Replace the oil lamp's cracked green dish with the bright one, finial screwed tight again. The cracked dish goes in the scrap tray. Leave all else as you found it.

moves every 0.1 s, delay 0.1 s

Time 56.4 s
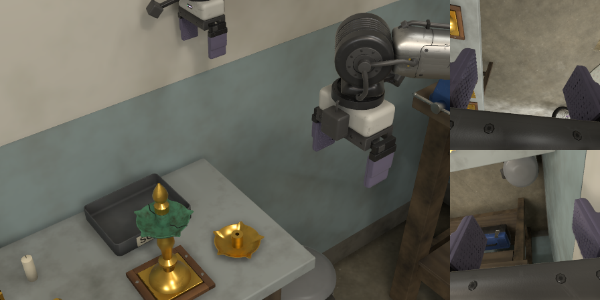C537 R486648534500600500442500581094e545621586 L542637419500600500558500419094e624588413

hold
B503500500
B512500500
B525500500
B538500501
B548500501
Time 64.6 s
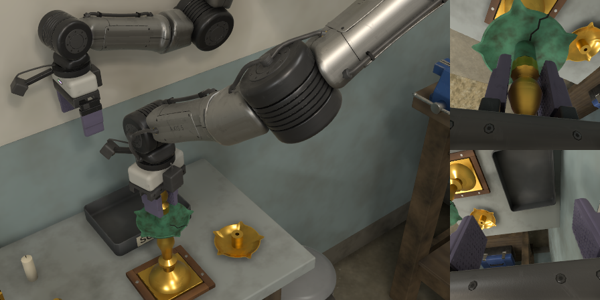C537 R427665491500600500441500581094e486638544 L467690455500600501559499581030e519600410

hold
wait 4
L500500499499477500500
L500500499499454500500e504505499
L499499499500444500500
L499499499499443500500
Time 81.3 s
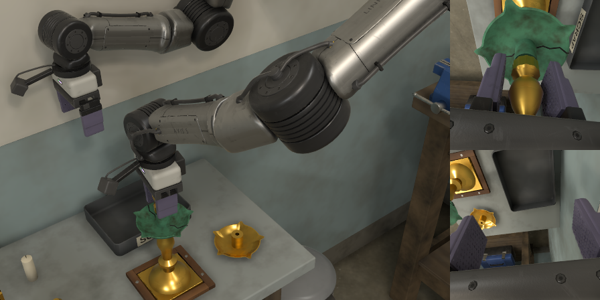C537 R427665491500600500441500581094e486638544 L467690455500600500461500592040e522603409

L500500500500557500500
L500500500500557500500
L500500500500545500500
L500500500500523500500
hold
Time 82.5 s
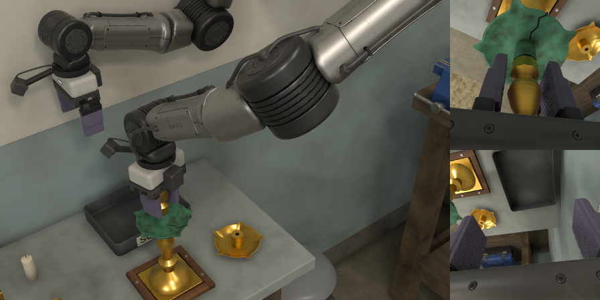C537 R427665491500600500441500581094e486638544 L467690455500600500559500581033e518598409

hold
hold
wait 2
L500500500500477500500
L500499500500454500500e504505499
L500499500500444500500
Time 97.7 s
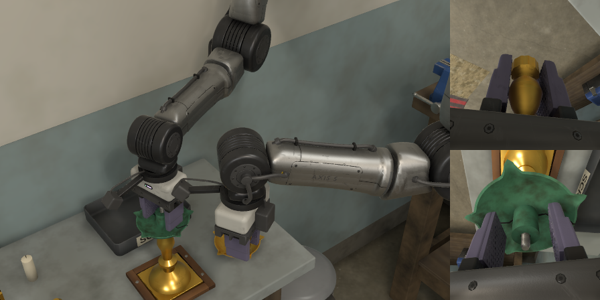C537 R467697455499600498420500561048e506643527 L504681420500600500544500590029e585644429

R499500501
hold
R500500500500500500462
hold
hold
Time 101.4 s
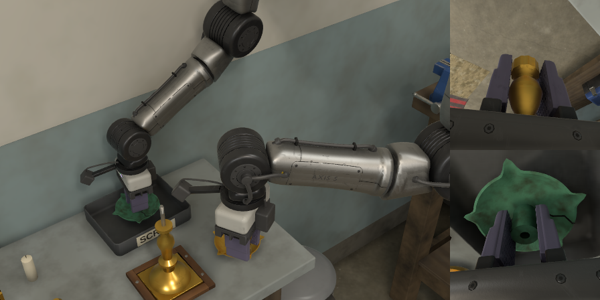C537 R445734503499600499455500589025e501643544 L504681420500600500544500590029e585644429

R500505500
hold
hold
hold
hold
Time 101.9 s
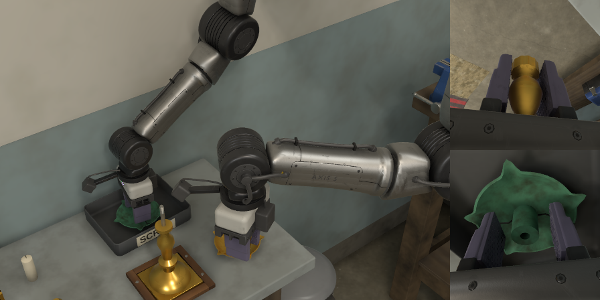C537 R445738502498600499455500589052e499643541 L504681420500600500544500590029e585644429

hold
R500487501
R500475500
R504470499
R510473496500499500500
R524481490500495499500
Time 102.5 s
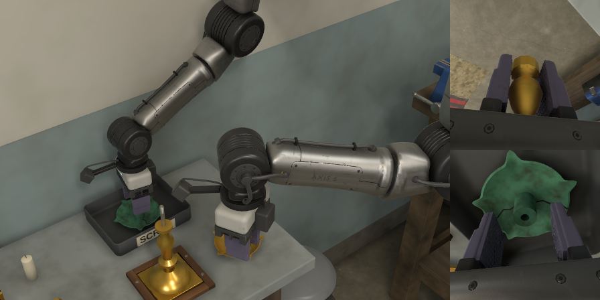C537 R445730502498600499455500589052e503643546 L504681420500600500544500590029e585644429

R538491485500492499500
R547499481500489500500
R550502480500488500500
R549503480500488500500
R549503480500489500500
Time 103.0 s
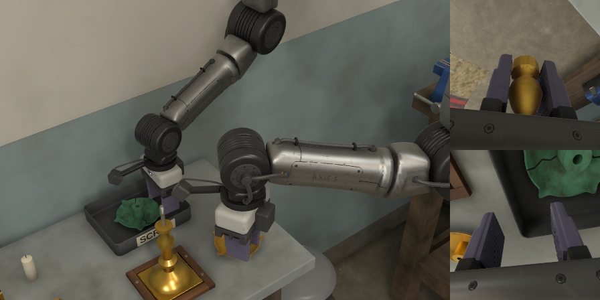C537 R464725495498600499442500582052e516645550 L504681420500600500544500590029e585644429

R549504480500489500500
R550504480500488500500
R549505481500488500500
R546505481500489500500
R537504485500491499500
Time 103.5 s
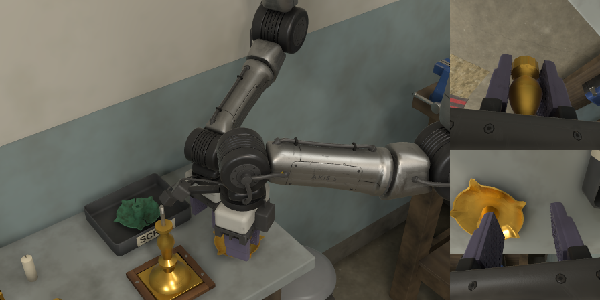C537 R490727485498600499427500568052e528645548 L504681420500600500544500590029e585644429

R526503489500494499500
R513502495500497500500
hold
R500500500
hold
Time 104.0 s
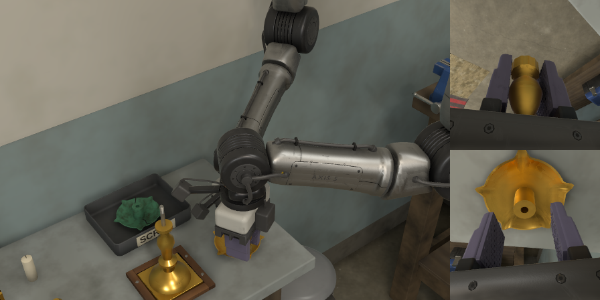C537 R502728480499600499420500561052e533645546 L504681420500600500544500590029e585644429

R500501500500500500492
R500511500
R501521500
R501524500
R500522500
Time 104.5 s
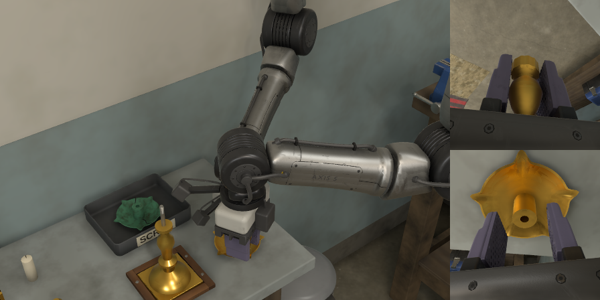C537 R502734480499600499420500560044e532645544 L504681420500600500544500590029e585644429

R500513501
R500505500
hold
R500500500500500500460
R500499500500500500460
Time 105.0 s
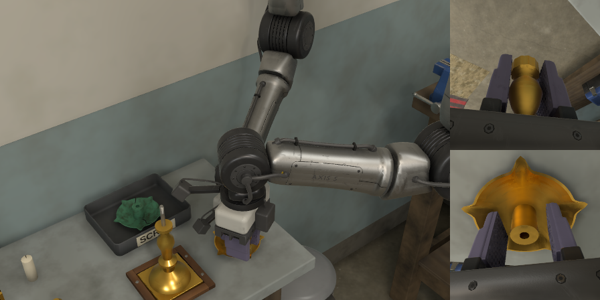C537 R502739480499600499420500561044e530645541 L504681420500600500544500590029e585644429

R500500500500500500460
R500500500500500500460
R500500500500500500467
hold
hold
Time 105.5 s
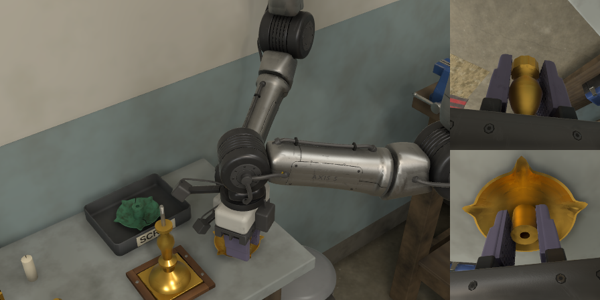C537 R502739480499600499420500561025e530645541 L504681420500600500544500590029e585644429

hold
R500485500
R499470499
R496455497
R493447495
R490443493
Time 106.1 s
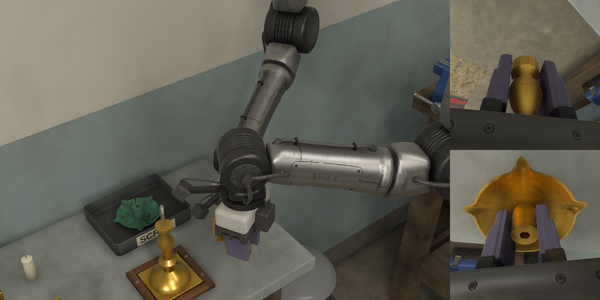C537 R501725479499600499420500561025e533645546 L504681420500600500544500590029e585644429

R489445492
R488445491
R486445490
R484447488
R480450485
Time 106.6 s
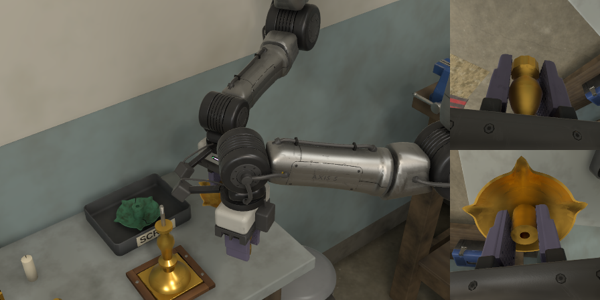C537 R495697475499600499420500561025e534644549 L504681420500600500544500590029e585644429

R473457480
R465467475
R459481471
R457493469
R461500472
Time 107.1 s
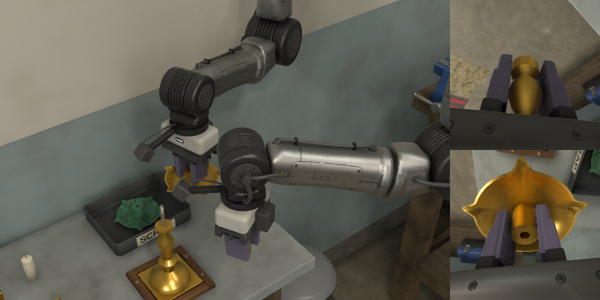C537 R479680464499600499420500561025e523645535 L504681420500600500544500590029e585644429

R468503477
R479508485
R489511492
R496508498
hold
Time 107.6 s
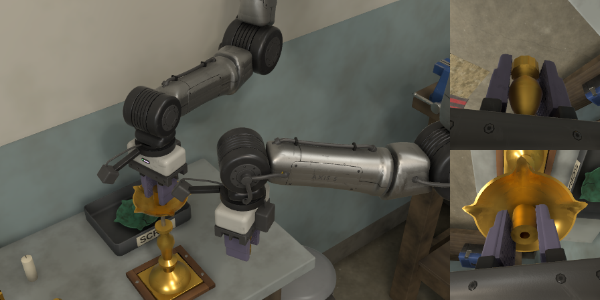C537 R467684455499600499420500561025e511644524 L504681420500600500544500590029e585644429

R500499500
hold
hold
R500501500
R500502500
R500502500
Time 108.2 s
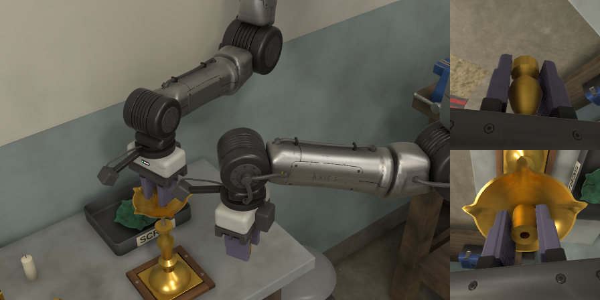C537 R467684455499600499420500561025e511644524 L504681420500600500544500590029e585644429

R500502500
R500502500
R500502500
R500503499
R500505499
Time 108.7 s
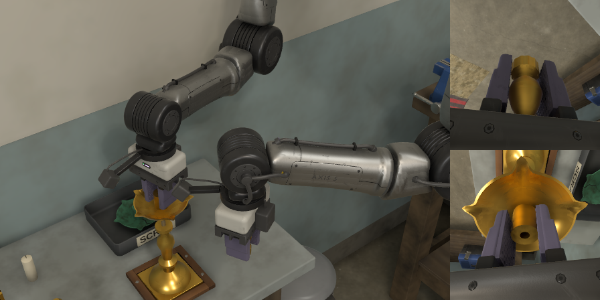C537 R467686455499600499420500561025e511644524 L504681420500600500544500590029e585644429

R500505500
R499505500
R499505500
R500504500
R500503500
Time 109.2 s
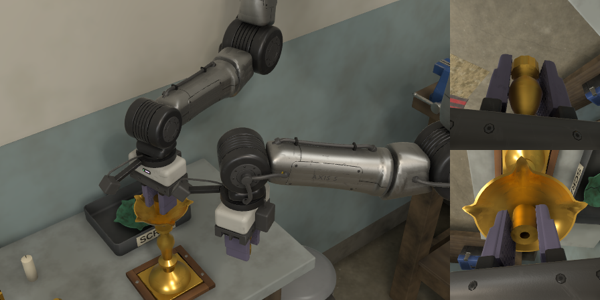C537 R467689455499600499420500561025e511644524 L504681420500600500544500590029e585644429

R500504500
R499504500
R500505500
R500505500
R500505500
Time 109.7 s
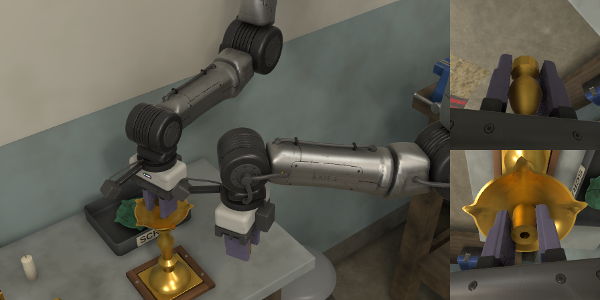C537 R467692455499600499420500561025e511644524 L504681420500600500544500590029e585644429

R500505499
R500505499
R500505500
R500504500
R500505500
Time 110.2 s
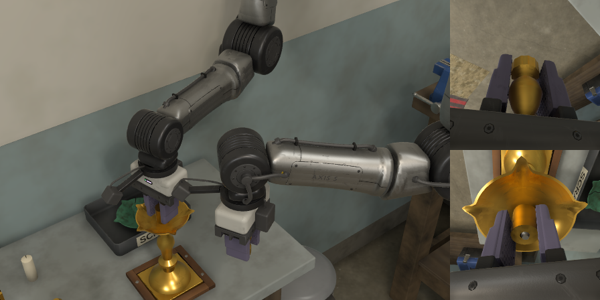C537 R467695455499600499420500561025e511644524 L504681420500600500544500590029e585644429

R500505500
R499504500
R499503500
hold
R500500499
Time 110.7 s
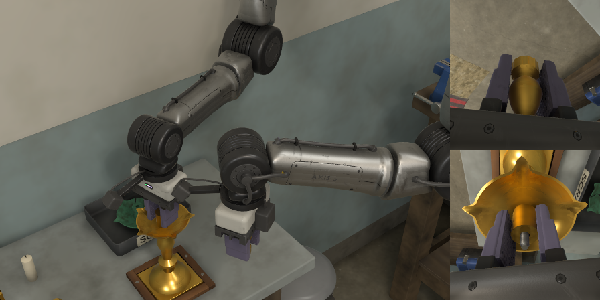C537 R467698455499600499420500561025e511644524 L504681420500600500544500590029e585644429

hold
hold
R500501500500500500523
hold
hold
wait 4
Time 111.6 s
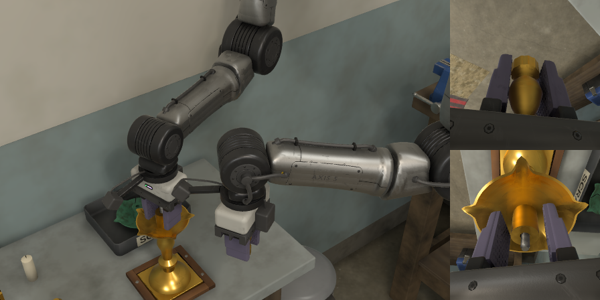C537 R467698455499600499420500561043e511644524 L504681420500600500544500590029e585644429

hold
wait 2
R500486500
R500472500
R500467503
R501472506
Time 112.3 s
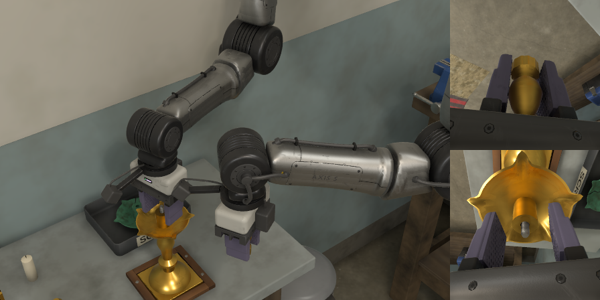C537 R467692455499600499420500561048e511644524 L504681420500600500544500590029e585644429

R501484506 Le501498489
Le502496480
R501500502 L499499500e500495480
R504498518499504500500 L491499508e491499498
R507497538499508501500 L480500519
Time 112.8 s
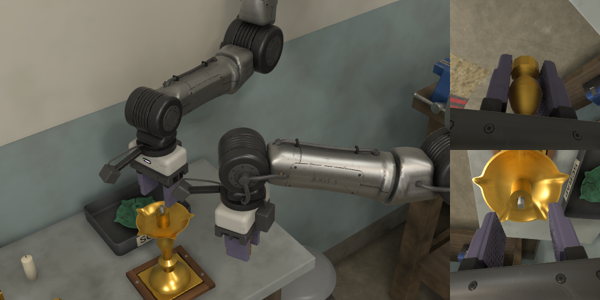C537 R467685457499600498420500561048e512644526 L504681420500600500544500590029e585643423

R508500553499511502500 L470500531500499500500
R509504555499512502500 L463500536500498500500
R509508555498513502500 L459499537500497500500e460495522
R509512555498513502500 L459500539500497500500e459492516
R509516553499513502500 L459499538e460490517
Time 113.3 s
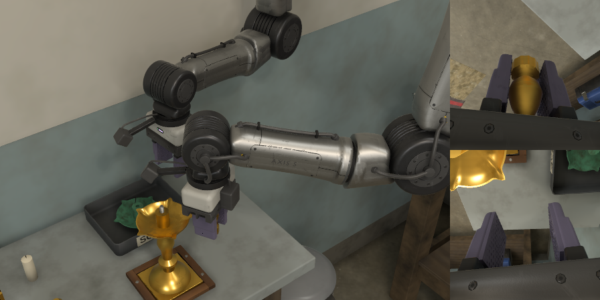C537 R471685481495600496433500574048e524645546 L488682434500600500542500591029e570642432

R509519550499512501500 L460499537500498501500e460489522
R508516542499510501500 L464500534500498501500e465488519
R506512531499508501500 L472503527e470487508
R503507516 L482508516500499500500e479490501
L490511508e488494497
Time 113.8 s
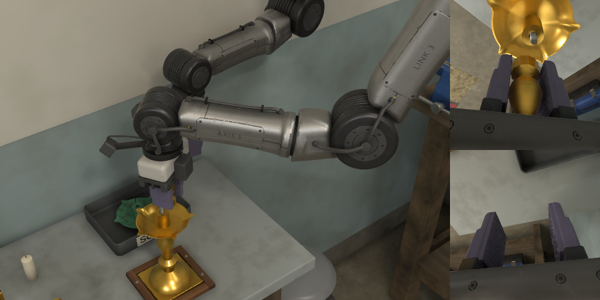C537 R476693505492600495449500586048e538641563 L470683452500600500538500592029e550636440

R500501500 L496509503e495497496
L499503500
R500500500
hold
hold
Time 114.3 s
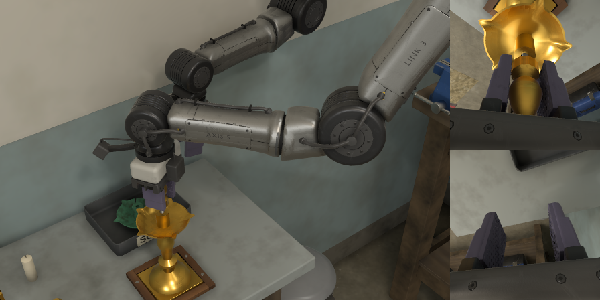C537 R476694506492600495450500587048e538641564 L467686455500600500538500593029e547634439

L500500500
L500501500
L500502500
L500502500
L500502500
L500502500
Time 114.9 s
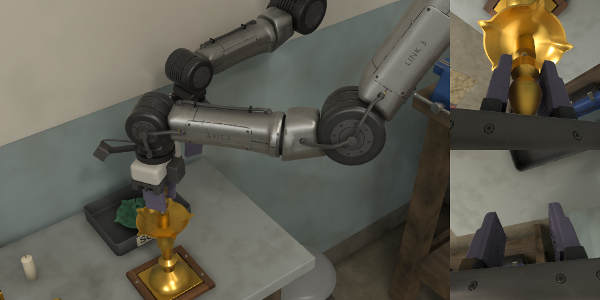C537 R476694506492600495450500587048e538641565 L467687455500600500538500593029e547634440

L500503500
L500503500
L500503500
L500502500
L500501500
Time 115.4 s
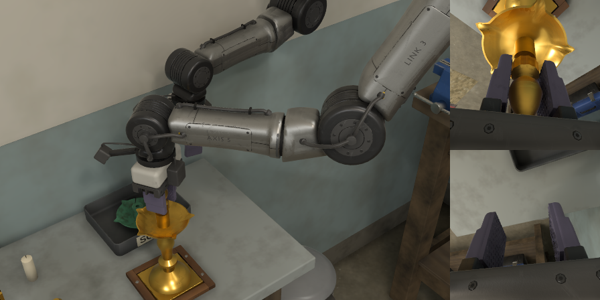C537 R476694506492600495450500587048e538641565 L467689455500600500538500593029e547634440

L500500500
hold
hold
L500500500500523500500
L500500500500546500500
L500500500500556500500e494494475
